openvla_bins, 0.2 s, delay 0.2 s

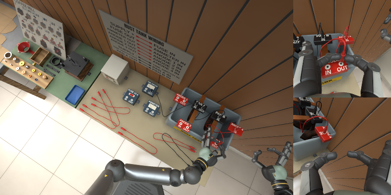R 566 250 848, 1 -76 65, 76 -42 -51, 23, tips 0 -21 129, 23 103 129, 0 19 130, -23 102 129. L 371 232 896, 72 -50 47, 66 71 -25, 5, tips 0 14 128, 23 -85 143, 0 -9 132, -23 -78 145. Base. Camera 1969, -1 -27 -96

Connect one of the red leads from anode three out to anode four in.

128 128 128 128 128 128 47 128 128 128 128 128 128 128 128 128 128 128 128 128 129 132 128 128 128 0 128 128 128 128 128 128 128 128 128 128 128 128 128 128 128
